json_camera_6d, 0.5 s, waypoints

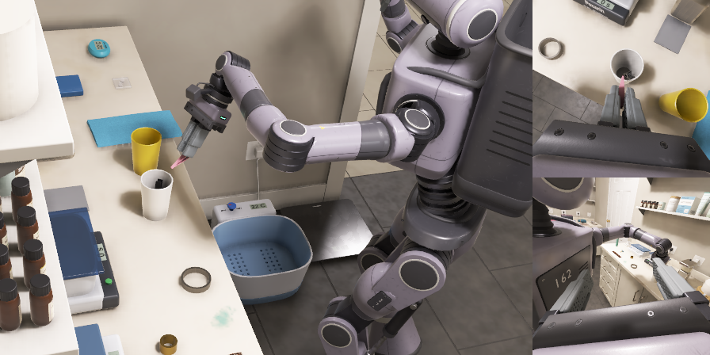R 243 -445 2154, -26 64 -72, -87 -48 -11, 94. L -176 -63 1974, -50 84 21, -61 -51 60, 11. Camera 1374, 12 -77 -63
{"right": {"position": [0.243, -0.445, 2.154], "rotation": [0.413, -0.601, -0.684, -0.871, -0.479, -0.106], "gripper": 0.094}, "left": {"position": [-0.176, -0.063, 1.974], "rotation": [-0.618, -0.169, -0.768, -0.609, -0.514, 0.603], "gripper": 0.011}}

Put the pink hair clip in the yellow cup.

{"right": {"position": [0.243, -0.445, 2.154], "rotation": [0.413, -0.601, -0.684, -0.872, -0.479, -0.106], "gripper": 0.094}, "left": {"position": [-0.263, -0.157, 2.054], "rotation": [-0.866, -0.007, -0.500, -0.388, -0.621, 0.681], "gripper": 0.007}}
